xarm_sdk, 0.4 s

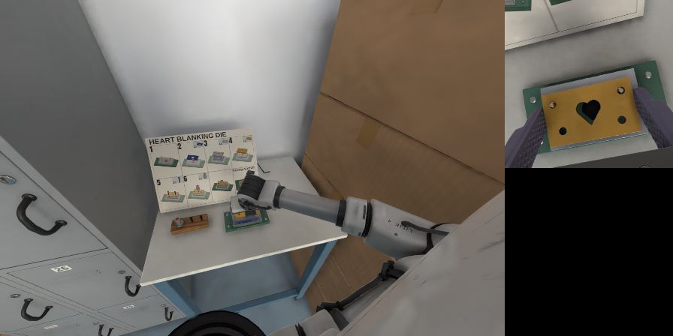R 605 -202 61, 42 -10 -90, -25 -97 -1, 86. Base. Camera 246 -40 575, 69 -36 -63, -47 -89 0
arm.set_servo_cartesian([605.2, -202.3, 60.6, -179.1, -25.6, -15.1])
arm.set_gripper_position(662)
base.move(0.0, 0.0, 0.0)

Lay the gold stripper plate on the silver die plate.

arm.set_servo_cartesian([605.1, -202.3, 60.5, -179.5, -25.6, -15.0])
arm.set_gripper_position(778)
base.move(-0.1, 0.0, 0.0)
